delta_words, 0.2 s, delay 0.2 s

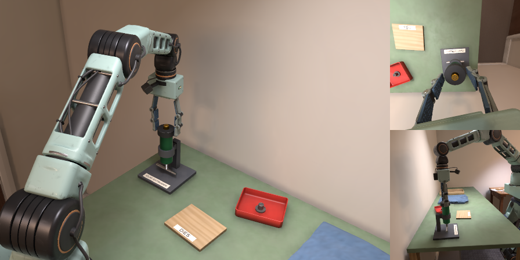R -71 661 1099, 1 100 -1, -91 1 42, 67. Base. Camera 1668, 2 52 85, 100 -3 0

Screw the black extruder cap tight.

R right 0 tipnear 1 ccw 49 B500500500
